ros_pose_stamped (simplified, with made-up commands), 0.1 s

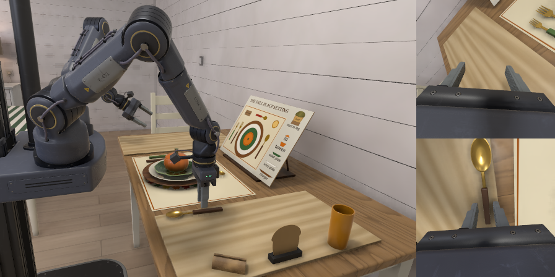R 443 -306 52, 0 0 -100, 10 100 0, 29. L 405 436 152, 81 -12 -57, -49 -67 -56, 79. Base. Camera 155 -1030 478, 37 89 -28, 93 -37 4
right_pose: {position: {x: 0.4427, y: -0.3063, z: 0.0520}, orientation: {x: 0.048, y: 0.999, z: 0.000, w: 0.002}}
right_gripper: {position: 0.0290}
left_pose: {position: {x: 0.4049, y: 0.4362, z: 0.1521}, orientation: {x: -0.799, y: 0.384, z: -0.442, w: 0.139}}
left_gripper: {position: 0.0793}
base: {forward: 0.0000, left: 0.0000, turn_left: 0.000}

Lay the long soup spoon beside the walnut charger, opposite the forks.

right_pose: {position: {x: 0.4425, y: -0.3061, z: 0.0314}, orientation: {x: 0.046, y: 0.999, z: 0.000, w: 0.002}}
left_pose: {position: {x: 0.4051, y: 0.4359, z: 0.1522}, orientation: {x: -0.799, y: 0.384, z: -0.442, w: 0.139}}
